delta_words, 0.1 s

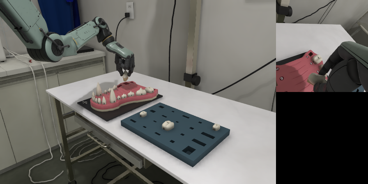R -72 313 1028, 0 100 0, 95 0 -32, 8, tips 19 38 149, 21 75 150, 8 54 76, -14 51 67. Camera 1209, -1 38 93, 100 3 0

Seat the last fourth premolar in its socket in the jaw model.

R left 24 down 4 away 39 cw 5 tipleft 1 close 8t501511497i502490497m500499500r500500500
